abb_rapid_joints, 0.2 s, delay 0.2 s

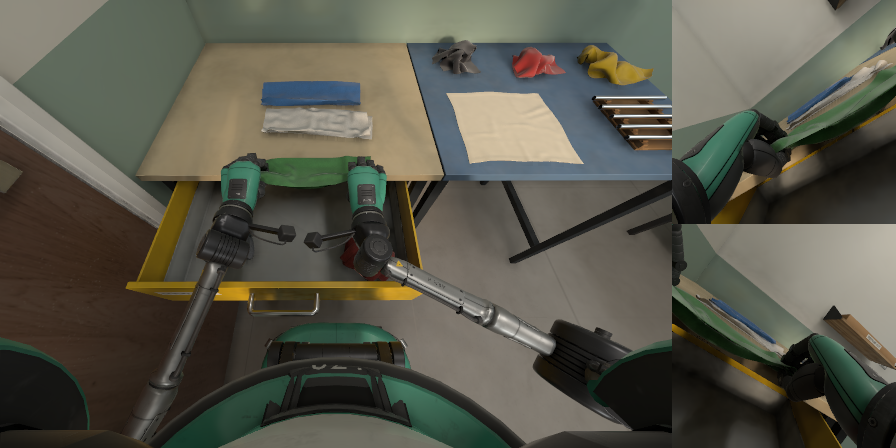R joints 23 31 -59 119 -55 -64 80, 505 -42 783, 73 1 -69, 69 1 73, 0, tips 16 48 119, 20 62 124, 4 61 123, -12 61 122, -28 63 109. L joints -11 13 -12 127 -35 -27 42, 511 172 786, 70 0 -71, -71 0 -70, 0, tips 17 -47 119, 21 -60 124, 4 -61 124, -12 -60 122, -27 -62 110. Torso joints 177. Base. Head 0 50. Camera 163 0 1201, 47 0 -88, 0 -100 0
T_ROB_R: MoveAbsJ [23.0,30.9,-58.9,118.6,-54.6,-64.0,80.1], vmax, fine, tool0;
T_ROB_R: g_MoveTo 0.0;
T_ROB_R: Set_thumb [16.4,48.2,118.7];
T_ROB_R: Set_index [20.4,61.5,124.4];
T_ROB_R: Set_middle [3.9,61.4,123.4];
T_ROB_R: Set_ring [-12.3,60.7,121.9];
T_ROB_R: Set_little [-27.9,62.6,109.2];
T_ROB_L: MoveAbsJ [-10.5,13.4,-11.8,127.0,-34.6,-26.7,41.9], vmax, fine, tool0;
T_ROB_L: g_MoveTo 0.0;
T_ROB_L: Set_thumb [17.4,-47.4,119.2];
T_ROB_L: Set_index [20.9,-60.5,124.5];
T_ROB_L: Set_middle [3.7,-61.0,123.6];
T_ROB_L: Set_ring [-12.1,-60.1,121.9];
T_ROB_L: Set_little [-27.2,-61.9,109.6];
Set_torso [177.1];
Set_base [0.0,0.0,0.0];
Set_head [0.1,50.0];

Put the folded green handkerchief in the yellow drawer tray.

T_ROB_R: MoveAbsJ [23.1,31.0,-58.4,119.8,-52.6,-64.5,78.3], vmax, fine, tool0;
T_ROB_R: Set_thumb [17.4,59.1,113.8];
T_ROB_R: Set_index [20.4,48.5,120.4];
T_ROB_R: Set_middle [3.9,56.4,122.4];
T_ROB_R: Set_ring [-12.3,57.6,121.9];
T_ROB_R: Set_little [-27.9,59.7,109.2];
T_ROB_L: MoveAbsJ [-10.2,13.8,-11.9,127.5,-33.9,-27.5,41.5], vmax, fine, tool0;
T_ROB_L: Set_thumb [17.6,-58.4,115.3];
T_ROB_L: Set_index [20.1,-48.5,120.6];
T_ROB_L: Set_middle [4.4,-55.7,122.7];
T_ROB_L: Set_ring [-12.1,-58.0,121.8];
T_ROB_L: Set_little [-27.1,-58.8,109.6];
